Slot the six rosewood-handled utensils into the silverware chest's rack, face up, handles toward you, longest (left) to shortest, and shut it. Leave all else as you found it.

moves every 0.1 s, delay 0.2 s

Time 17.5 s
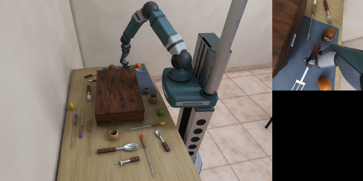C540 R486702559555581481424558528000t553536621i521542615m505540564e519579518

hold
R500500500500500500500
hold
R500501500
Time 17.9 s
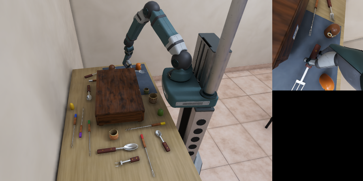C540 R490706560554582484422557528000t553536621i521542615m505540564e521579519

R500509500500499500500
R499518499499498499500
R499520499
R499518500
R500515500500499500500
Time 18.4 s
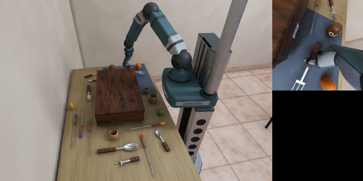C540 R490710560555582484422557526000t553536621i521542615m505540564e519581520

R500512500
R500507499
hold
hold
